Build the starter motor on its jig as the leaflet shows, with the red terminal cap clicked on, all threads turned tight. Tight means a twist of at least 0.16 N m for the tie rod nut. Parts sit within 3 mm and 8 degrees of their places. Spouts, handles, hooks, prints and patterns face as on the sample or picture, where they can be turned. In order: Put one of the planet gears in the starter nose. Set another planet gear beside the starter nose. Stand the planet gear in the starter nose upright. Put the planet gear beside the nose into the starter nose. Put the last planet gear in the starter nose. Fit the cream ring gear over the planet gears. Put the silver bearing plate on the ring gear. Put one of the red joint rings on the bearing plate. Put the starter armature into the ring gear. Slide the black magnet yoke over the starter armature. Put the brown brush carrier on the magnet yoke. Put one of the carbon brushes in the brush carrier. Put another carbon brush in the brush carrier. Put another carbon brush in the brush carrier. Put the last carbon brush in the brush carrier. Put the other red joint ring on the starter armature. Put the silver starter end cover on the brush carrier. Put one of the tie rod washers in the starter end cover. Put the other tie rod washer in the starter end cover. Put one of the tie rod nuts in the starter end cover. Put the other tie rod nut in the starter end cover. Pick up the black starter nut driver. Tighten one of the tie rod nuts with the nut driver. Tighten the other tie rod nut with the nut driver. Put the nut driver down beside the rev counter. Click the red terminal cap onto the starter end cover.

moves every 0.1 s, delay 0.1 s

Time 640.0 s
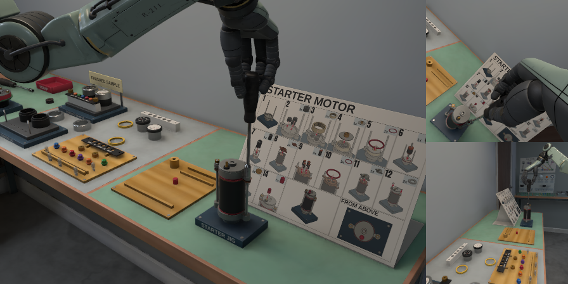C525 R512567441500600500547500588020t516545649i527578650m505589651r482567645e425545424

hold
hold
Rt502509497i500498499m501493498
Rt502506498i500497499
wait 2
R500496500
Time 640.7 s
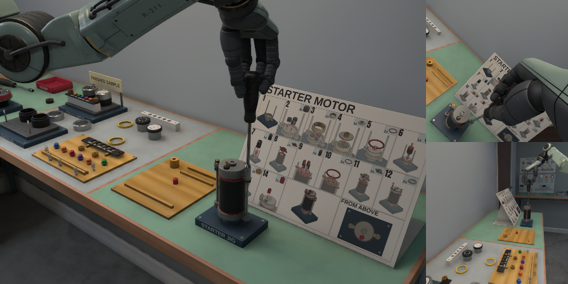C525 R512567441500600500547500588017t517546649i528575650m505589651r482567645e425545424

R500493500
R501489500
R500487500t500501499i499501500
R499487500t499502499i499502501
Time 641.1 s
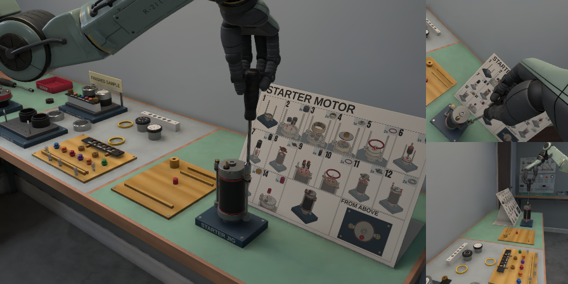C525 R512564441500600500547500588016t519546649i528574650m505589650r482567645e426543424

R499487500
R500491500t499506498m500494498
Rt499508498
R500500500t500511497i501499499
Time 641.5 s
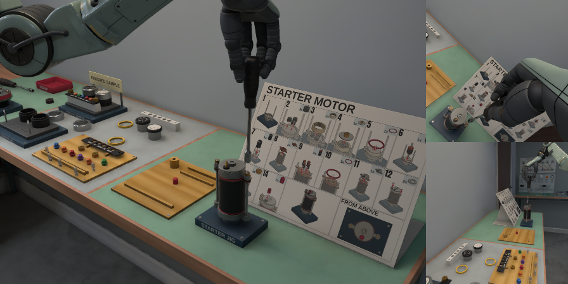C525 R512560441500600500547500588018t518545649i527576651m505588650r482567645e427542424

hold
hold
hold
hold
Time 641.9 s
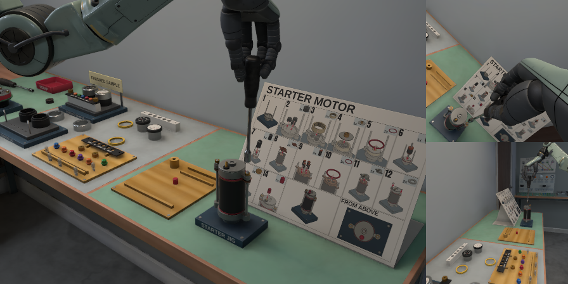C525 R512560441500600500547500588016t519547648i528575650m505589650r482567645e427542424

hold
hold
hold
hold
hold
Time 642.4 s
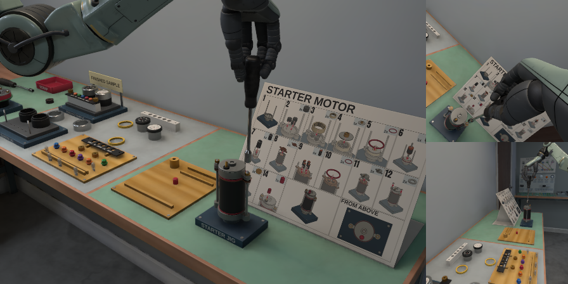C525 R512560441500600500547500588016t519547648i528575650m505589650r482567645e427542424

hold
R491499501502500498500
R482498503504500495500
R475498504506500494500
R472499504506500493500
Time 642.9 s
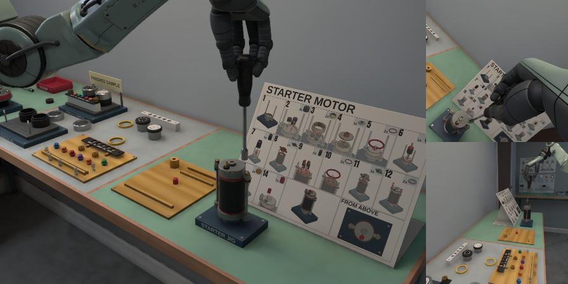C525 R507559442505600504547494588016t519547648i528575650m505589650r482567645e424546424

R472501502506500494500
R474503501506500495500
R475505500506500496500
R476507499506500496500
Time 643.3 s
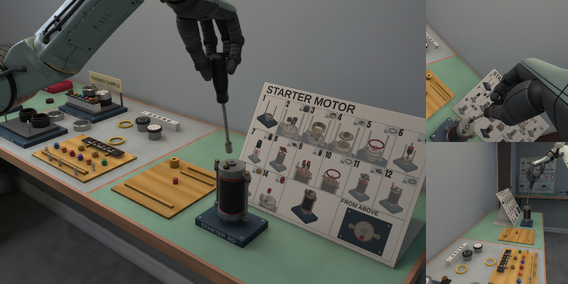C525 R496560443514598513546482587016t519547648i528575650m505589650r482567645e412557423

R480508499505500497500
R484509499504500498500
R491510499503500499500
R496510499501500499500
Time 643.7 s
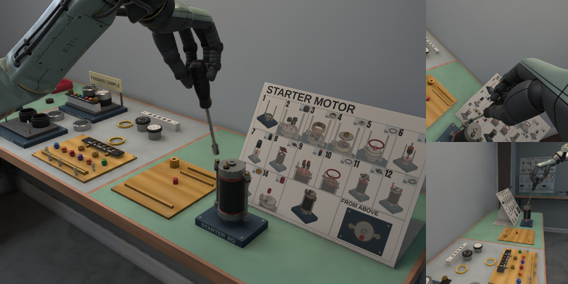C525 R488563443519596519545474585016t519547648i528575650m505589650r482567645e401565423

hold
hold
R500500500
hold
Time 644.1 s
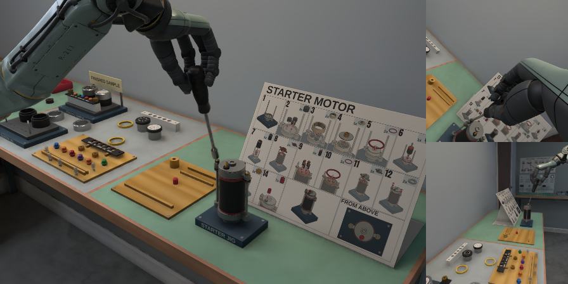C525 R487566443520596520545473585016t519547648i528575650m505589650r482567645e399566423

R499501500501500500500
R499503499501500499500
R500505498
R500506499
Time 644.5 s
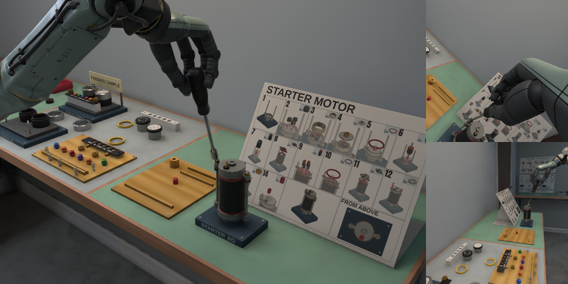C525 R487567442520596520545472585016t519547648i528575650m505589650r482567645e398567423

R500505500
R499503500
hold
hold
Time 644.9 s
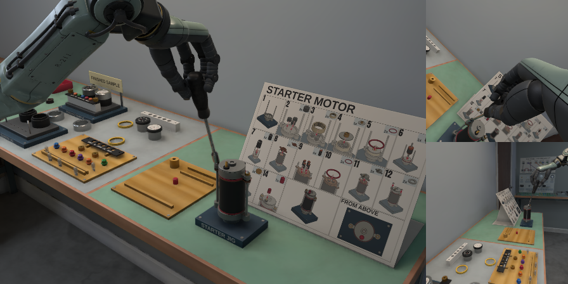C525 R487568442521596521545472585016t519547648i528575650m504589650r482567645e397567423

hold
R501500502501503501500
R501499503501508502500
R502499505503517505500
R502499506505526507500
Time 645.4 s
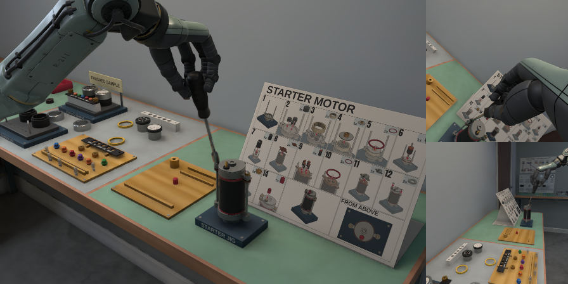C525 R487568443520596520553472580016t519547648i528575650m504589650r482567645e394569424

R502499507506532507500
R502500507507536508500t498500500
R503500507507537508500
R504498506507536508500t498501499
